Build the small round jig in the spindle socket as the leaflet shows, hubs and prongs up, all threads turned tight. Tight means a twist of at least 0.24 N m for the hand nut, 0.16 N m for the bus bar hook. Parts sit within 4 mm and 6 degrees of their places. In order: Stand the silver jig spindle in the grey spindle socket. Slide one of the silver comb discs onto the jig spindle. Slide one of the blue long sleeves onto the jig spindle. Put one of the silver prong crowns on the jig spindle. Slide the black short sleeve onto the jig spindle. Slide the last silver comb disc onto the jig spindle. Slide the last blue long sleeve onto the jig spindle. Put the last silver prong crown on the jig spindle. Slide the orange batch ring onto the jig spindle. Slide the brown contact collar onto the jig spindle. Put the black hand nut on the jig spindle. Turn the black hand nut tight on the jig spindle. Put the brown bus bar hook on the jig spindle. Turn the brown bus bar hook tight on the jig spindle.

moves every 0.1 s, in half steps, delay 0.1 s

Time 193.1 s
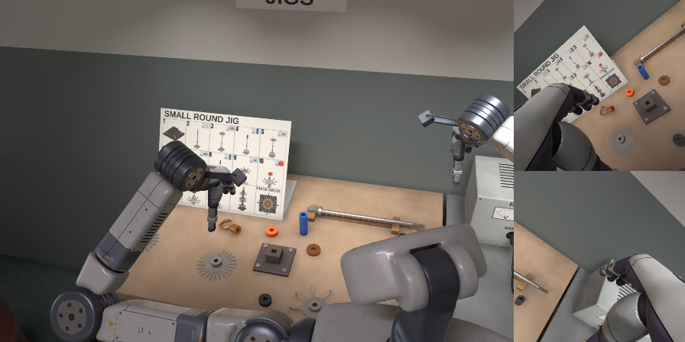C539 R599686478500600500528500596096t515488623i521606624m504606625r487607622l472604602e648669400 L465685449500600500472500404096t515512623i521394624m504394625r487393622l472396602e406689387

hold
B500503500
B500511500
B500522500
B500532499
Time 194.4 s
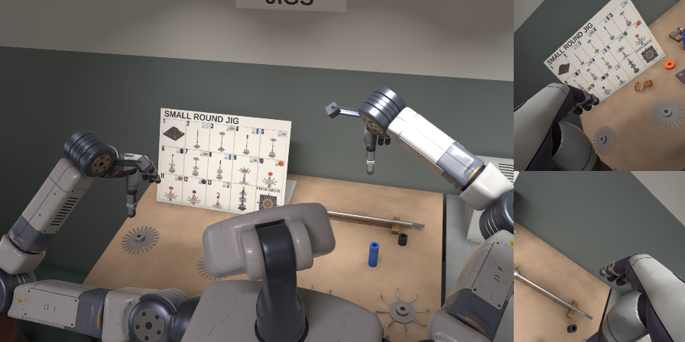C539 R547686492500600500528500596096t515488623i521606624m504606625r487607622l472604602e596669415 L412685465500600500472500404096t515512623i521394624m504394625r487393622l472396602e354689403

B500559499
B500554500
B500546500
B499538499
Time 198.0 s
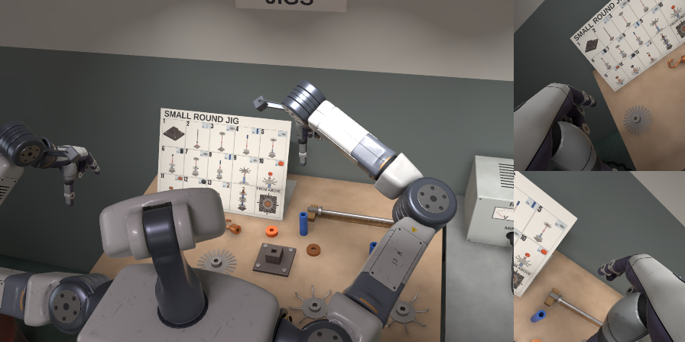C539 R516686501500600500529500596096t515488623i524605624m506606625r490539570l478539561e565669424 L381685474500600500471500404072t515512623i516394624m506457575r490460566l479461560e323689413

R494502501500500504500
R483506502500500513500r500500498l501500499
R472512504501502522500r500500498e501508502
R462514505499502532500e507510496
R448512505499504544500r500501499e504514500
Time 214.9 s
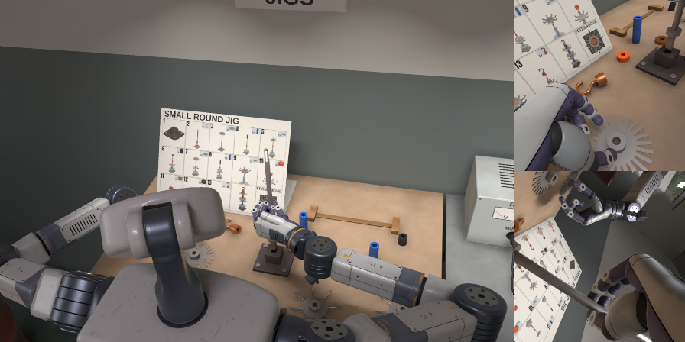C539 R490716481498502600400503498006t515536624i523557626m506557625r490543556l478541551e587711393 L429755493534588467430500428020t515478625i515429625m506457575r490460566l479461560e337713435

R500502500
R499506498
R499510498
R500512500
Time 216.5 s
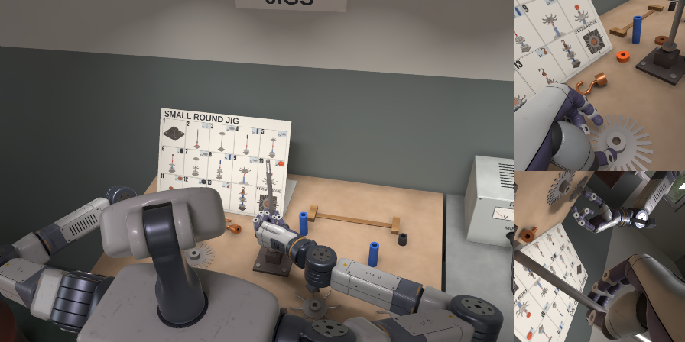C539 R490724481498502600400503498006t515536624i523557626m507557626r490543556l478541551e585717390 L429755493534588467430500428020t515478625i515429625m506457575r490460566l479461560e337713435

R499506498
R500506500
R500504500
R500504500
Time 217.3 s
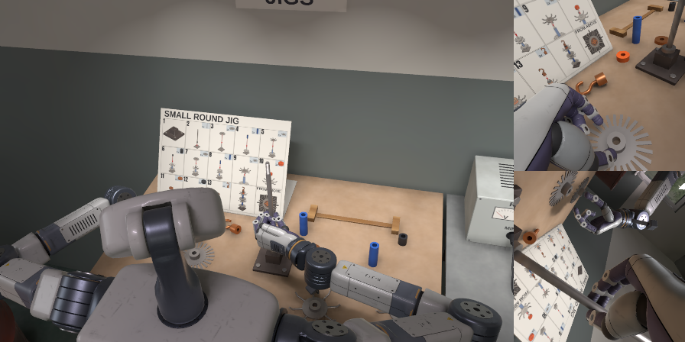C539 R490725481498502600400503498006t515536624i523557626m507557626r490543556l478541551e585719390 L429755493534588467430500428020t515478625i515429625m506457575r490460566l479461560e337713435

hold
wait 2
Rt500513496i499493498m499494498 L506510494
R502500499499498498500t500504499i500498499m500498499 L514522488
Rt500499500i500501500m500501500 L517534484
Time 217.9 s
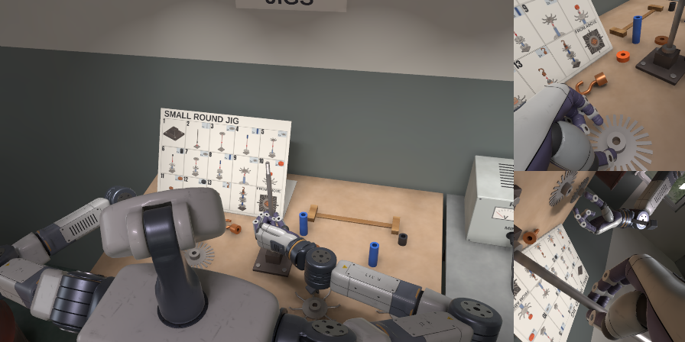C539 R490725481498502600400503498007t515535624i523558626m506557626r490543556l478541551e585718390 L430756492534588467430500428020t515478625i515429625m506457575r490460566l479461560e337714435

R500500500500500500500t500497500i500503500m500503500 L513538486
Rt500495500i500505500m500507500 L509536491
R499500498t500485499i500515499m500516499r500498504l501498503 L504528495
R500498484t500488500i500512500m500513500r500499504l501498506 L502516499
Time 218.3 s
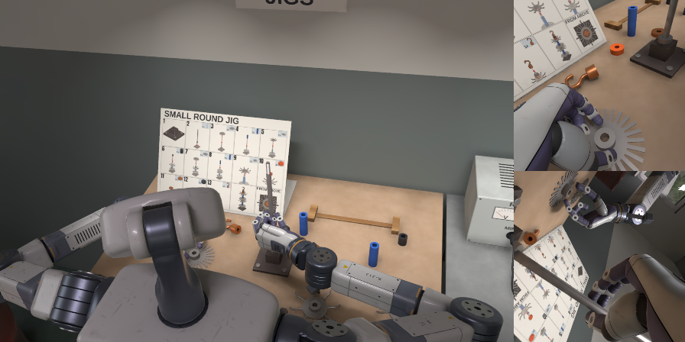C539 R490725481498503600400504498016t515531624i523562626m506562626r490543556l478541551e585718390 L433764489534588467430499428020t515478625i515429625m506457575r490460566l479461560e338717434

R504498466498502501500t500492500i500508500m500508500r500498507l500499504
R519500460489508513500t500499500m500501500l500500502
R536504462477516524500r500499505l500500502
R550508480468522533500r500500502
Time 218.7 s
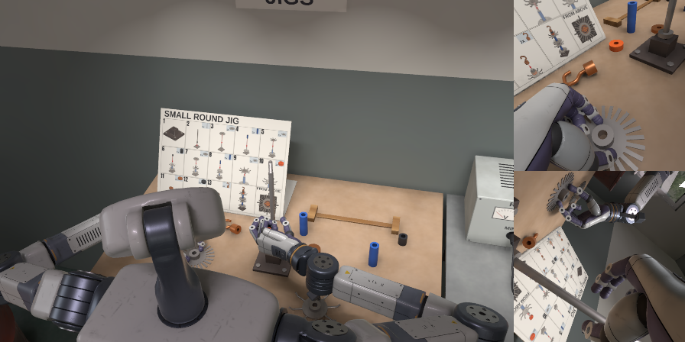C539 R493726474501508600400498502036t515521624i523572626m506573626r490540563l478540556e588718383 L433765489534588467430500428020t515478625i515429625m506457575r490460566l479461560e338717434

R562508496463526541500r500500502
R564510504458528543500l501500502
R565508506458528543500
R567508507459530542500
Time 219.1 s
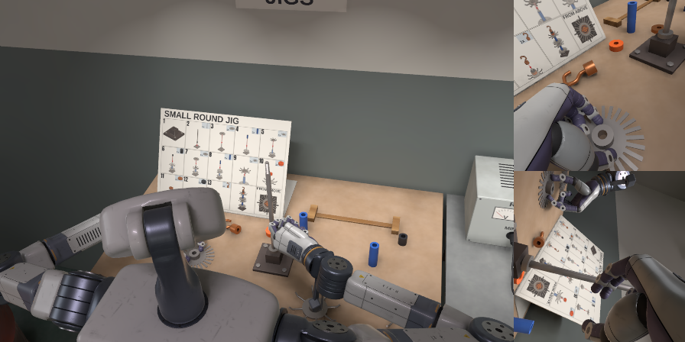C539 R506729473513538592407473524036t515522624i523572626m506572626r490540566l478539558e591715375 L433765489534588467430500428020t515478625i515429625m506457575r490460566l479461560e338717434

R570510508459530542500
R567510507458528543500
R568508509458528545500
R570510508458528543500
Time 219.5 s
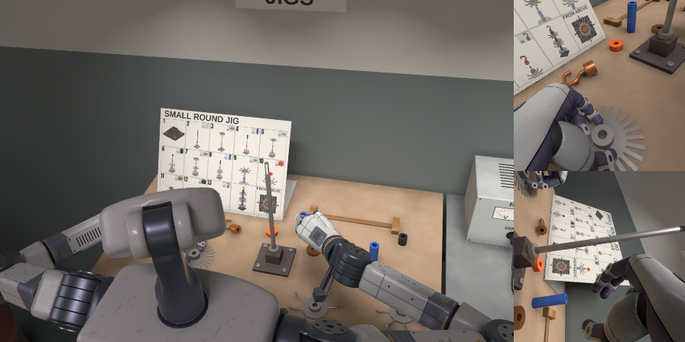C539 R521732473513568572427458553036t515522624i523572626m506572626r490540566l479539559e594708370 L433765489534588467430500428020t515478625i515429625m506457575r490460566l479461560e338717434

R572512507458528543500
R573512508458528543500e511460483
R571512509459528542500e508464489
R571512509458530543500
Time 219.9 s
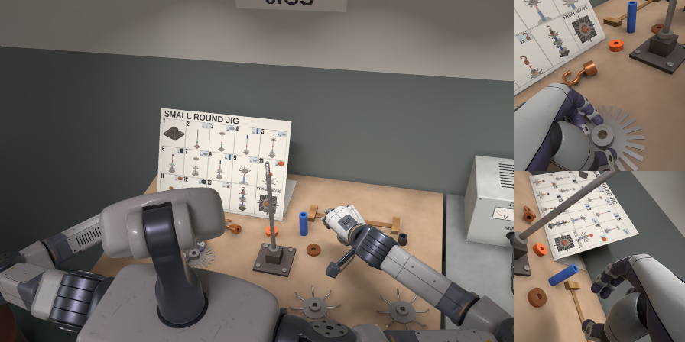C539 R535735474500589546454459579036t515522624i523572626m506572626r490540566l479539559e596700366 L433765489534588467430500428020t515478625i515429625m506457575r490460566l479461560e338717434

R572514507458530543500
R572516507458528543500
R572516507458528545500
R570516508461526542500
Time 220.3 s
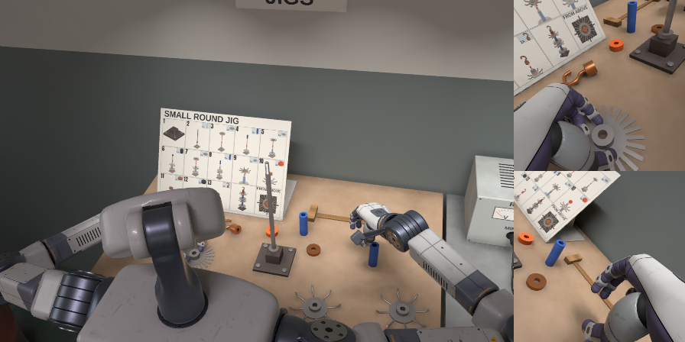C539 R550738475477595520484476596036t515522624i523572626m506572626r490540566l479539559e597698366 L433765489534588467430500428020t515478625i515429625m506457575r490460566l479461560e338717434

R563516507464524538500
R546512505472518529500
R530508502481512519500
R514502501491506509500
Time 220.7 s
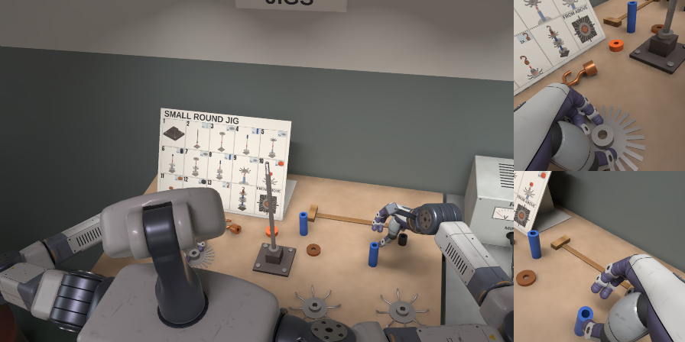C539 R561741475455589503503498600036t515522624i523572626m506572626r490540566l479539559e596698368 L433765490534588467430500428020t515478625i515429625m506457575r490460566l479461560e338717434

R504500500
hold
hold
hold
Rt500499500i500502500
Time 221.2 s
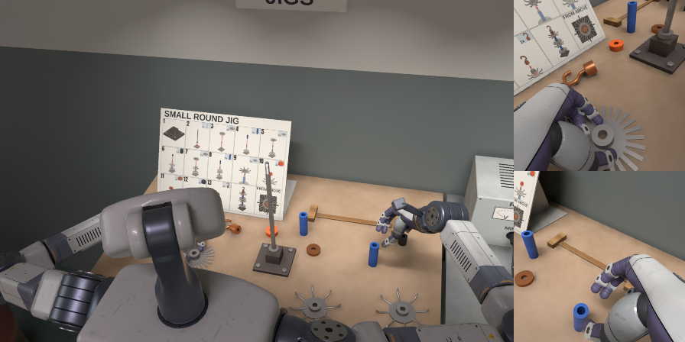C539 R562741475453588502504500600036t515522624i523572626m506572626r490540566l479539559e596699368 L433765489534588467430500428020t515478625i515429625m506457575r490460566l479461560e338717434

Rt500492502i499510502m499491495
Rt500480502i496522501m499475477
Rt500472500i493527499m499474462
Rt500475497i496522497m499484462
Ri498513497m500494476
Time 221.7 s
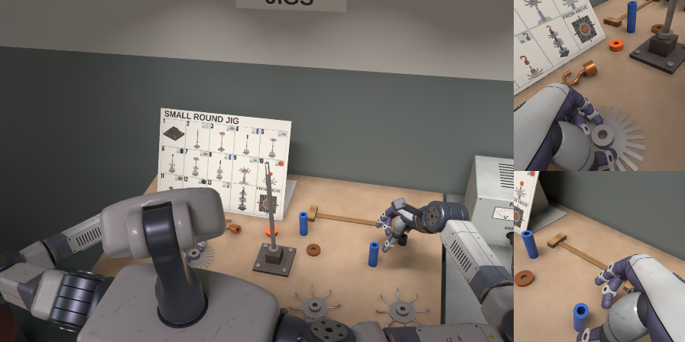C539 R562741475453588502504500600058t515498626i519598626m505546595r490540566l479539559e596699368 L433765489534588467430500428020t515478625i515429625m506457575r490460566l479461560e338717434

Ri497505498m501499487
Rm501499493
hold
R498502501t500511501i499489501 Lt500493500i500503501
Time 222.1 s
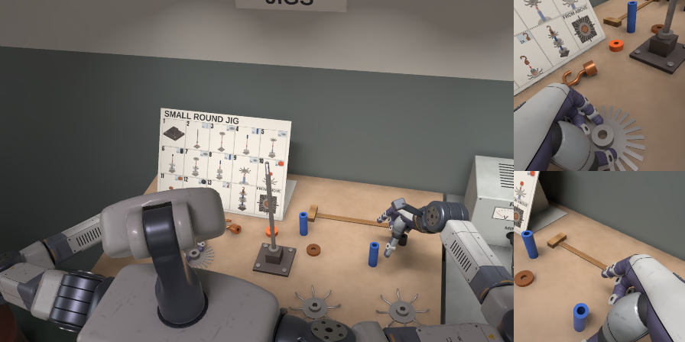C539 R562741475453588502504500600071t515488623i516605624m506544575r490540566l479539559e596699368 L433765489534588467430500428020t515478625i515429625m506457575r490460566l479461560e338717434

R498506501i499488501
R496510500t500514501i500487501 Lt500494500i500504500
R496512500t500512500i500489500 Lt500495500i500507500
R496512500t500512500i500488500 Lt500500499i500504500
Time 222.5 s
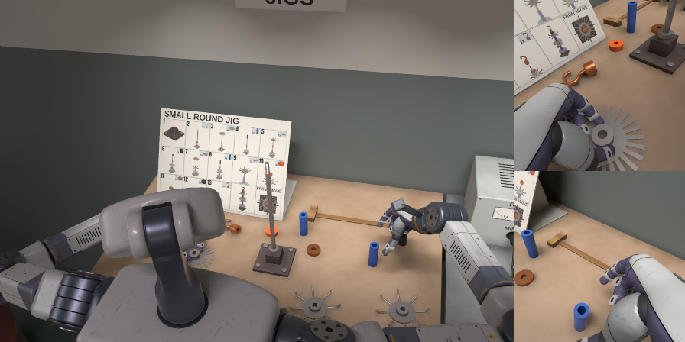C539 R561743475453588502504500600050t515502625i515591626m506543575r490540566l479539559e596699369 L433765489534588467430500428013t515472625i515431626m506457575r490460566l479461560e338717434

R496512500t500512500i500489500 Lt500495498i500506498m500500499r500500499l500500499
R496512500t500511500i500489500 Lt501489497i502511497m500500497r500500497l500500498
R496512500t500510500i500490500 Lt501484496i502514496l500500497
R496512500t500508500i500494500 Lm500500497r500500497
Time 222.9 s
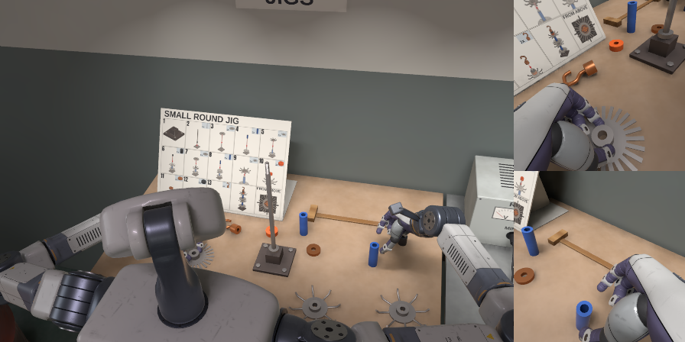C539 R560745475453588502504500600029t515516625i515576626m506543575r490540566l479539559e596700369 L433765489534588467430500428012t515472624i516434625m506457573r490460565l479461558e338717434

R497512499t500499500 Lm500500497r500500497l501500497
R497512499t501504499i501492499m500500498r500500499l500500499 L500494500m500500497r500500497
R496512500t500501499i500497499m500500499r501500500l500500501 L500482500m500500497r500500497l501499498
R496512500t500508499i500493499m500500499r500500499l500500499 L501458502t502485496i502514496m500500497r500500497l500500498
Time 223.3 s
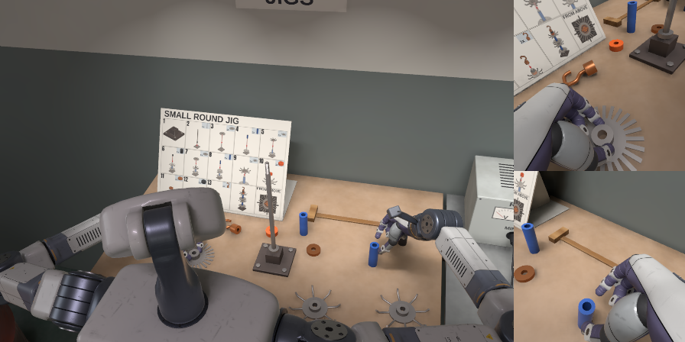C539 R560748475453588502504500600020t515521624i516569625m506543574r490540566l479539559e596701369 L433764489534588467430499428011t515471624i515433626m506457569r490460561l479461555e338717434

R496512500t499501500i499503500m500500501r500500501l500500501 L505428502
R497512499t500500501 L519402501m500500497r500499497l500500498
R497512499 L538386502502498499500
R496512500 L550380505
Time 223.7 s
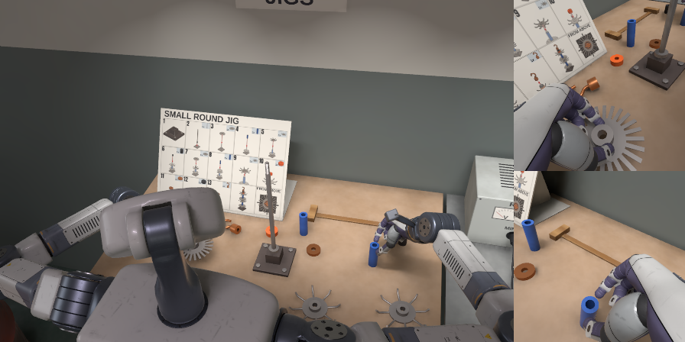C539 R559750475453588502504500600018t515523624i515570625m506543574r490540566l478539560e596702369 L435748490534588467431500428011t515471624i516433626m506457566r491460558l479460553e339713438

R496514500 L557380505500498500500m500499498r499499499l500499499
R496512500 L558380507
R498512501 L559380504500498500500e558476569
R498512501 L559378504m500499499r500498499l500499499
